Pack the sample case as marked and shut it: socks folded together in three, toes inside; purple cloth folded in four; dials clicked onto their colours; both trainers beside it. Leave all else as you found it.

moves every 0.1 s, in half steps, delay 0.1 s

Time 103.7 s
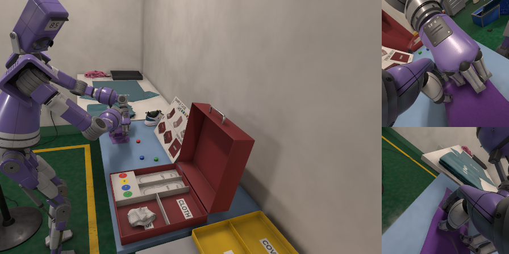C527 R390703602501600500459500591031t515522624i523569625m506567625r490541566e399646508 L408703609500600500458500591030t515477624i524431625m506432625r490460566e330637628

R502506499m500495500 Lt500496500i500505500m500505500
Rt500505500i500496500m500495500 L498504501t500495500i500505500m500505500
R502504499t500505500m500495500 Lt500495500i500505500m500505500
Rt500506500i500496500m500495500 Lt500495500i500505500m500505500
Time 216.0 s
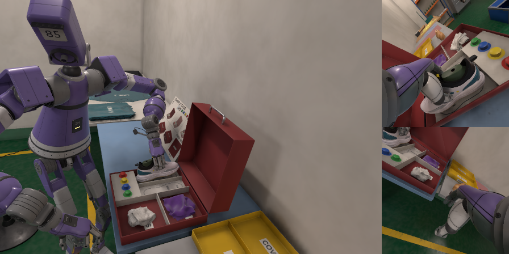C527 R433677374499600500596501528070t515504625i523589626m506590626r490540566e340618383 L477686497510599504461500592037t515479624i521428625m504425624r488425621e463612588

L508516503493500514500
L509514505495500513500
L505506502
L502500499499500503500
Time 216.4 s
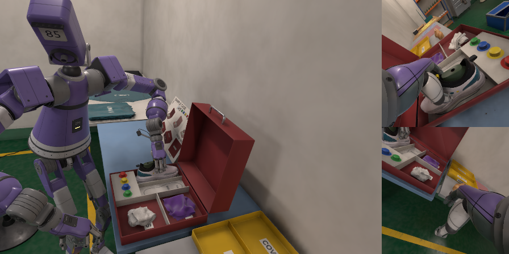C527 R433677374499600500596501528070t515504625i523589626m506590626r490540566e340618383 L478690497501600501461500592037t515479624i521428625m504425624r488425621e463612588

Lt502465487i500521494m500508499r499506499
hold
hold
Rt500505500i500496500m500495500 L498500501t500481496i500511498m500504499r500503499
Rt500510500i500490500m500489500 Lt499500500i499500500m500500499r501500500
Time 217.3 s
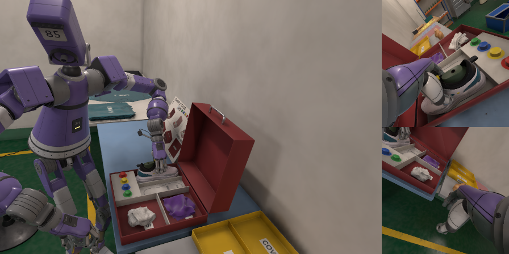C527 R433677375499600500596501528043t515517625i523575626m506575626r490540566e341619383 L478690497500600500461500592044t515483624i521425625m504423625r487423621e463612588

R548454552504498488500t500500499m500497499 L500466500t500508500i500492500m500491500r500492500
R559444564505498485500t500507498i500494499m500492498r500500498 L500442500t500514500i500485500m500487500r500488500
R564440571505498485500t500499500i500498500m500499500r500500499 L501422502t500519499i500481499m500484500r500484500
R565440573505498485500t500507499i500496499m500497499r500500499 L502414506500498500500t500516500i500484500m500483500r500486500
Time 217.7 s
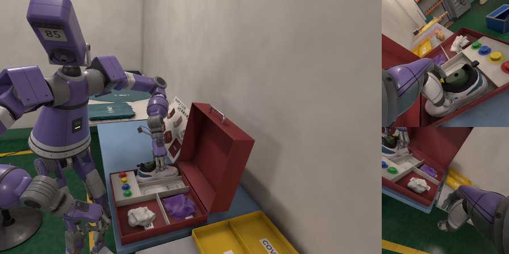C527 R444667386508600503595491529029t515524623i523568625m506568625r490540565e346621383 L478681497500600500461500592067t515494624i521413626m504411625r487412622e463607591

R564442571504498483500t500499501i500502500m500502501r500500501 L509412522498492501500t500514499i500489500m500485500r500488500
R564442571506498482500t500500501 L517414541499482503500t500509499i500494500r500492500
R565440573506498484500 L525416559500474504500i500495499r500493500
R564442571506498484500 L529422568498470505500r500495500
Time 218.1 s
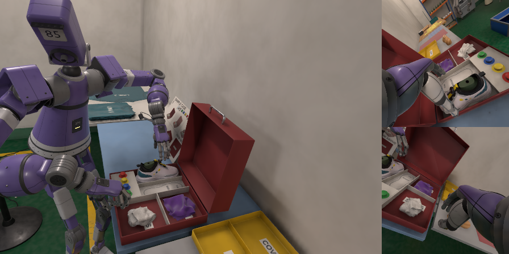C527 R458655402520598507593479529030t515524624i523569625m506569625r490540566e356625384 L480663503499600499453500588096t515512623i521397625m504394625r487397622e456595598

R564442571504498483500 L533422573497470503500i500498499
R563442569504498483500 L533424573499470503500e431448542
R564438571506498482500 L533420575499468503500
R567440572506498482500 L532420576498468505500
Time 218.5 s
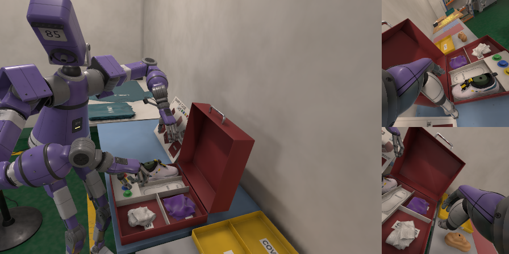C527 R472642417530595511590468530030t515524625i523569625m506569626r490540566e370628387 L487646518497600497434500575096t515512623i521398625m504394625r487393622e442583607

R565442573504498483500 L528420573496468506500
R563442569505500485500 L524420568496470506500
R564440571506500484500 L518430558496474506500
R564442571506498482500 L511444543495480504500
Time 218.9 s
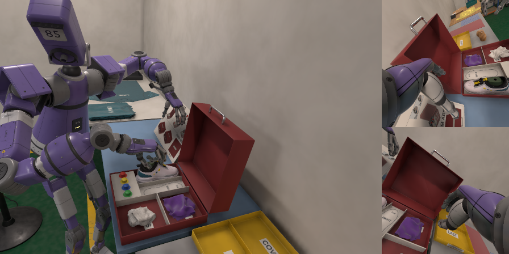C527 R484631430539591514586458530030t515524625i523569625m506569626r490540566e382629391 L491631531495600494421499561096t515513623i521399626m504394625r487393622e432578610

R567442572504498483500 L506468524
R566442570504498483500 L503488507498496501500
R566442570504498483500e572484542
R563442569506498482500e568482543
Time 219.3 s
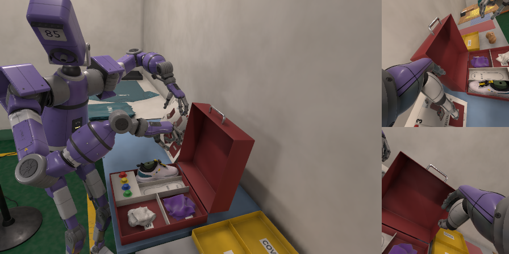C527 R499619445549585518580448529030t515524625i523569625m506569626r490540566e399628399 L493624537493599491415499553096t515513623i521399626m504394625r487393622e427576612

R564440571506498482500
R564442571504498483500
R565440573504500483500
R564442571506500482500
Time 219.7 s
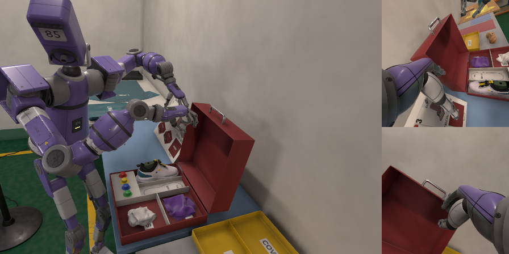C527 R512606460558578521573438528030t515524625i523569625m506569626r490540566e413624410 L493624537493599491415499553096t515513623i521399626m504394625r487393622e427576611

R563444569506498482500
R563444569504498483500e549456555
R554452558503500486500e538446534
R543460545504500488500e527444519
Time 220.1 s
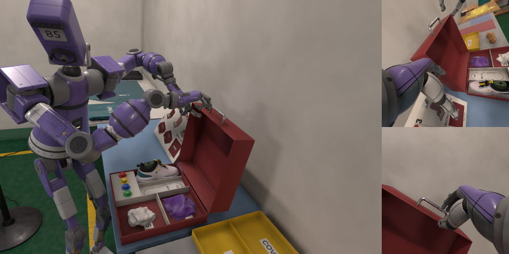C527 R526594475566571525565429527030t515524625i523569625m506569626r490540566e425617422 L493624537493599491415499553096t515513623i521399626m504394625r487393622e427576611

R524480522503500492500e512468508
hold
hold
hold
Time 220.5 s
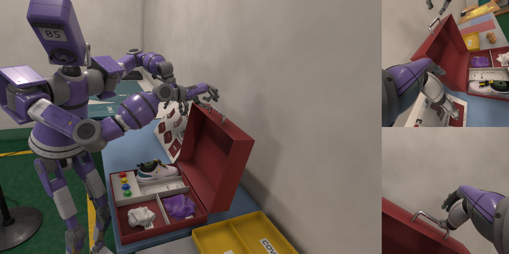C527 R532588481570566526561425526030t515524625i523569625m506569626r490540566e428609425 L493624537493599491415499553096t515513623i521399626m504394625r487393622e427576611

hold
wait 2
L501500502
hold
hold
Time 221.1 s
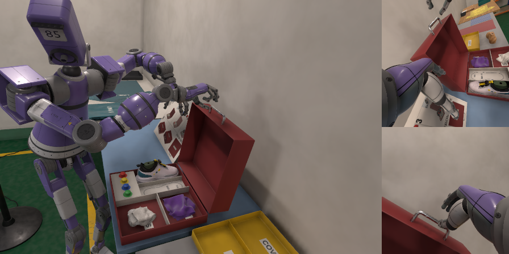C527 R532589481570566526561425526030t515524625i523569625m506569626r490540566e428609425 L493624537493599491415499553096t515513623i521399626m504394625r487393622e427576611

hold
R513510505e503492503
R524522510e507484506
R531530513e508480510
R533532512e510480513
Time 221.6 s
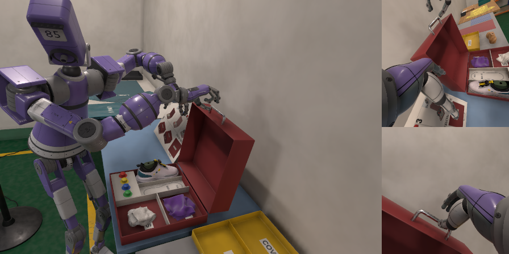C527 R535591483570566526561425526030t515524625i523569625m506569626r490540566e429606426 L493624537493599491415499553096t515513623i521399626m504394625r487393622e427576611

R528528510e509484516
R521520509e507488512
R518516508e507488512
R517516504e506492510
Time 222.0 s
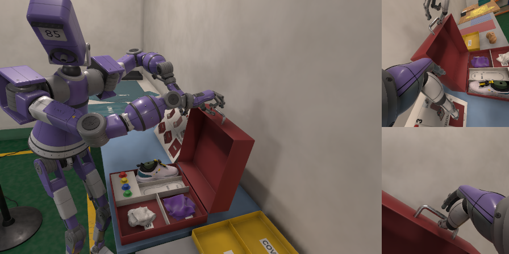C527 R541597485570566526561425526030t515524625i523569625m506569626r490540566e431603429 L493624537493599491415499553096t515513623i521399626m504394625r487393622e427576611

R510506504e504494509
Re502498504
R500500500
hold
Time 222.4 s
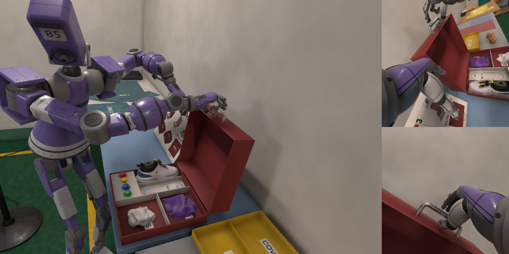C527 R543598485570566526561425526030t515524625i523569625m506569626r490540566e432603430 L493624537493599491415499553096t515513623i521399626m504394625r487393622e427576612

Rt500504500i500498500m500497500
R503502501t500510500i500492500m500491500
R503504501t500512500i500488500m500488500e502492499
R503504501t500504499i500499500m500498499e501490497
R502504499t500508497i500497499m500496498r500500498e501490497
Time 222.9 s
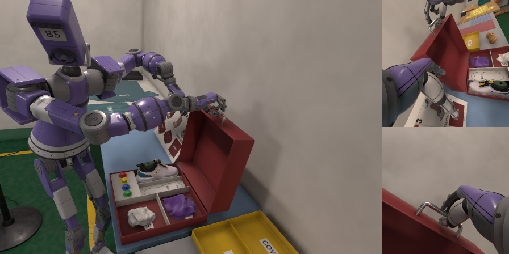C527 R543599486570566526561425526014t515533625i524562626m506561626r490540566e432602430 L493624537493599491415499553096t515513623i521399626m504394625r487393622e427576611

R503506501t501513496i499495498m500495498r500500497e500492500
Rt501513496i499493498m500493498r500500497e500492500
Rt501510497r500500497
R501498502r500500497
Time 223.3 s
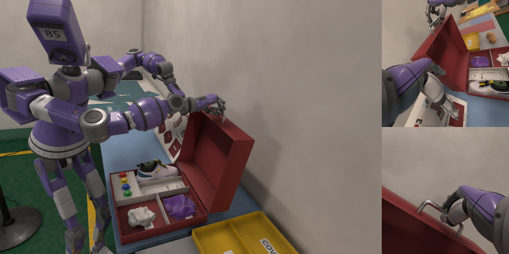C527 R543600485570566526561425526000t516540623i523556623m506555623r490540563e432600430 L493624537493599491415499553096t515513623i521399626m504394625r487393622e427576612

Rr500500497
Rr500501497
Rr500501497 L501500502
Ri500499500 L503500512
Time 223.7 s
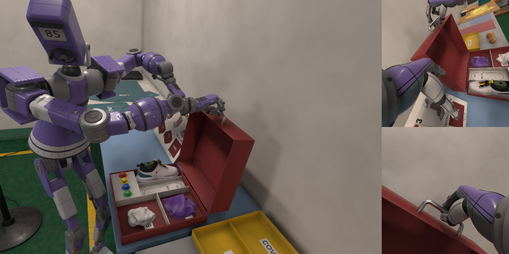C527 R543600485570566526561425526000t516541623i523555623m506554623r490541559e432601430 L493624537493599491415499553096t515513623i521399626m504394625r487393622e427576612

R497496499r500501498 L504500524
R477492492e489496468 L504500531e480502504
R451488481501498502500t500508498m500499500r500501499e477498440 L503500529e480504504
R425486471503496503500r500501499e462508420 L499500518
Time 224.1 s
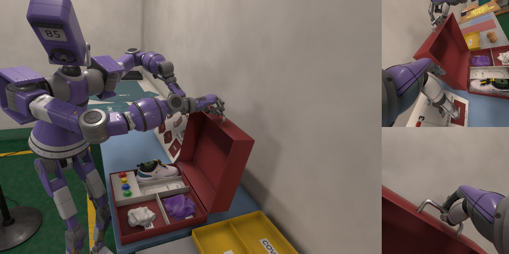C527 R541600484570566526561425526000t516541622i523554623m506554623r490542556e429601424 L494624542493599491415499553096t515513623i521399626m504394625r487393622e423576612

R408486462503494503500i500499500
R405490459503494503500i500498500m499498500
R406496461
R406502461502496504500t501507498m500499500e439528432
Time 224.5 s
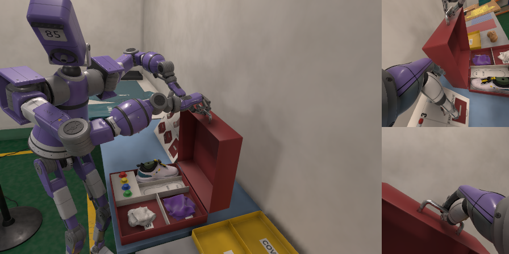C527 R523598477568567530562425526000t515541623i523554624m506553623r490543556e419605407 L494624544493599491415499553096t515513623i521399626m504394625r487393622e422576612

R406506461502494506500t501505498i500500501m500501500e434524436
R408512461504494505500t501503499i500501500e430518441
R406518461503496503500t500501500i500502500m500502501r500499502e423516441
R408526462502496504500t500501500r500499503
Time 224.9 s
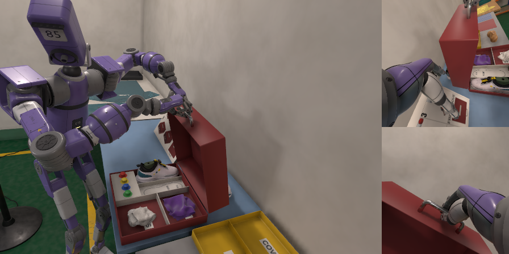C527 R503600469566567533562426526000t516540623i523555624m506554623r490543556e404611394 L494624544493599491415499553096t515513623i521399626m504394625r487393622e422576612

R408532462502494506500t500501500m501502501r500499504
R413538463i500500501r500499503
R416544466503496503500t500499500i500500501r500499503
R421550466503496503500
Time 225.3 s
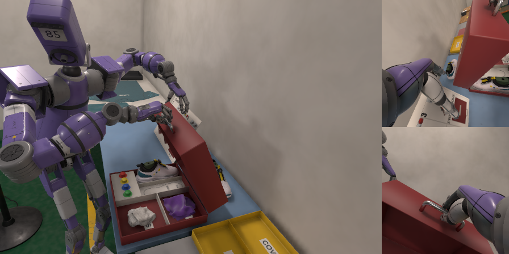C527 R484607461564568536563427527002t515540624i523557625m507556625r490541560e385615385 L494624544493599491415499553096t515513623i521399626m504394625r487393622e422576612

R421554466504494505500r500500502
R423560467502494506500t500498501i501500500m500501501r500499505
R426564468502496506500
R431568470503496503500t500499500
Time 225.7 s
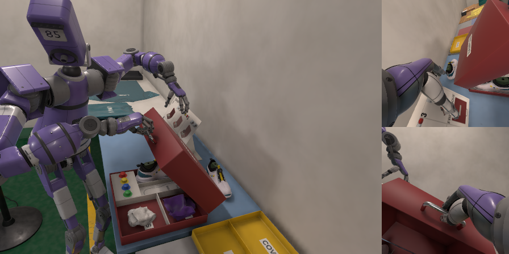C527 R470617455561569539564428527004t515538624i523557625m507556625r490541563e369617381 L494624544493599491415499553096t515513623i521399626m504394625r487393622e422576612

R434570471503496503500
R439576473502496504500
R442580474502496506500
R444582476504496505500
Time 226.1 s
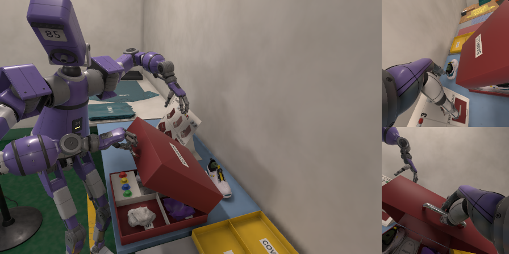C527 R454633448559569542565429527007t515535625i524557625m507557625r490540566e346616381 L494624544493599491415499553096t515513623i521399626m504394625r487393622e422576612

R449582476503496503500t501503499
R453582481502494504500
R458582483502496504500t500504499
R466570486502496504500t500505499
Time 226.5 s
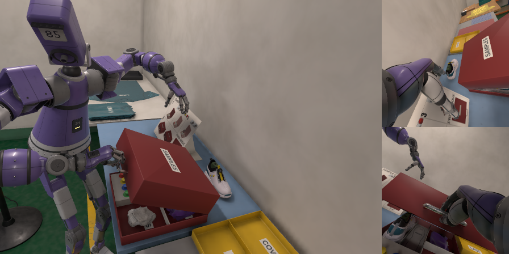C527 R443651444556570545565430528007t515535625i524557625m507557625r490540566e337615383 L494624544493599491415499553096t515513623i521399626m504394625r487393622e422576612

R474558489
R479550491501498502500
R482544492503498503500t501504499
R490526496t501504499
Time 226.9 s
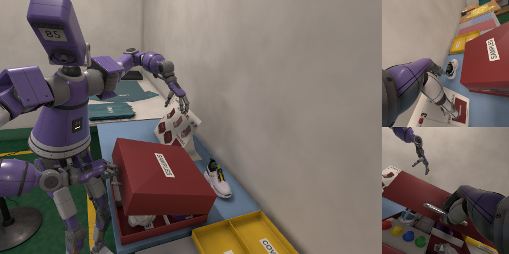C527 R438663441554570547566430528006t515536625i524557625m507557625r490540566e336617384 L494624544493599491415499553096t515513623i521399626m504394625r487393622e422576612

hold
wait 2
Rt501505499
hold
hold
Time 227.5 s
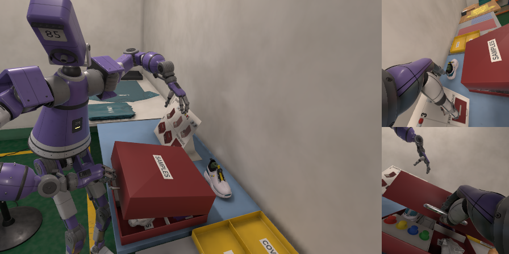C527 R437665441553570548566430528005t515536625i524557625m507557625r490540566e336617384 L494624544493599491415499553096t515513623i521399626m504394625r487393622e422576612

Rt501505498 L518512486500492500500
L536526472500484500500
L556540457500478500500
L567548448500472500500
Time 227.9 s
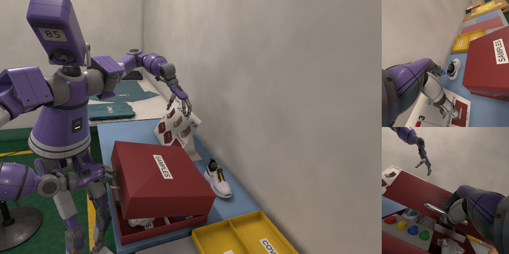C527 R437665441553570548566430528004t515538624i524557625m507557625r490540566e336617384 L500628539494599490411499545096t515513623i521399626m504394625r487393622e431577610

Rt501503499 L573552441499468498500
L574552443499468498500
L576554442499468498500
L576554442499468498500
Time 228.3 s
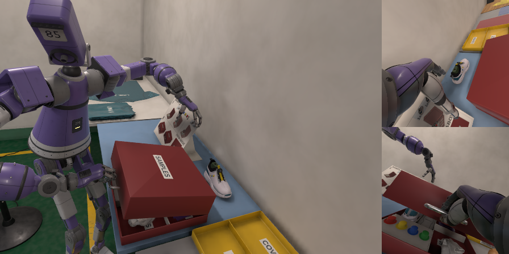C527 R437665441553570548566430528005t515537624i524557625m507557625r490540566e336617384 L516640527496599489403499524096t515513623i521399626m504394625r487393622e452589602

L573550441499468498500
L573552441499468498500e573560426
Rt501503500 L575554441499468498500
L574552443499468498500
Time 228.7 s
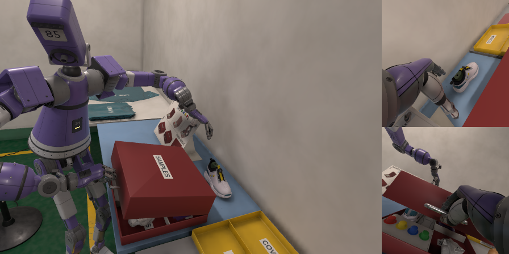C527 R437665441553570548566430528005t515537624i524557625m507557625r490540566e336617384 L532650515499599487400499501096t515513623i521399626m504394625r487393622e468602586

L572552444499468498500
L573552441501466497500
Rt501504499 L575554441501466497500
L574552443499468498500
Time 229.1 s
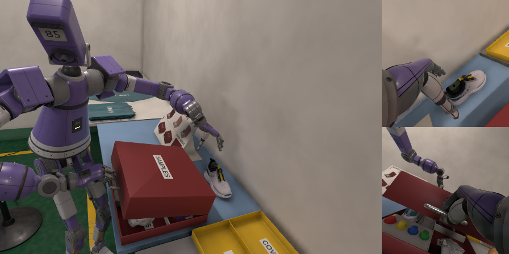C527 R437665441553570548566430528005t515536625i524557625m507557625r490540566e336617384 L547661503502599487403499478096t515513623i521399626m504394625r487393622e478612566

L562544452499474498500
L546532464501480497500e515510422
L525516481
Rt501505498 L510504494501496497500
